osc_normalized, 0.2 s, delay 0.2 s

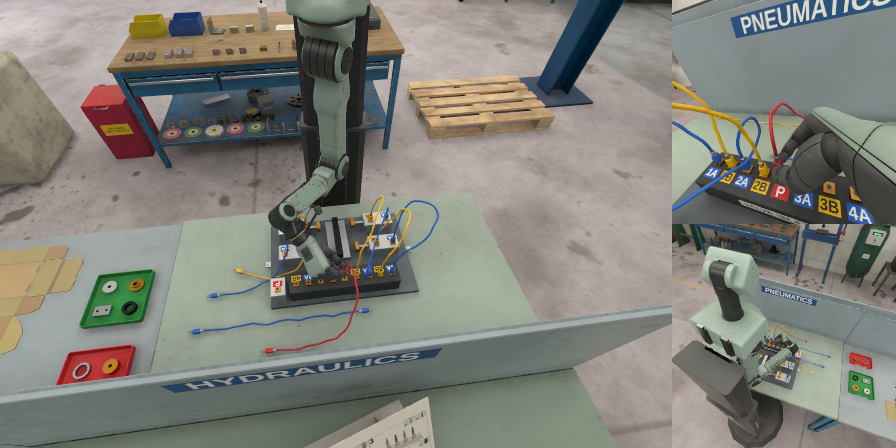R 455 60 133, -12 67 -74, 98 18 0, 0, tips 21 43 148, 22 69 149, 9 54 75, -14 52 67. Base. Camera 973 75 1033, -62 -4 -79, -5 100 -1

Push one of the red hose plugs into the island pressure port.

[0.000, 0.000, 0.000, 0.000, 0.000, 0.000, 1.00, -0.007, -0.069, 0.031, -0.012, 0.069, 0.032, 0.000, 0.000, -0.007, 0.000, 0.000, 0.000, 0.000, 0.000, 0.000]
